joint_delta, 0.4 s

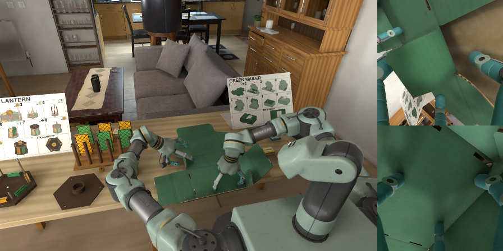R joints 101 15 -110 104 -117 83 62, 485 -19 820, 16 0 -99, -99 -6 -16, 112, tips 0 -65 146, 54 32 146, -56 31 147. L joints 78 33 -79 57 -76 82 82, 636 131 855, 4 -77 -64, -4 64 -77, 94, tips 0 55 146, 48 -28 147, -48 -28 147. Torso joints 261. Base. Camera -199 310 1605, 81 -19 -56, -22 -98 1

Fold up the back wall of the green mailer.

R493503497503492494507499t500502500i502501500m503501500 L497478503526493458558501t500501500i501500500m499500500 B500500500
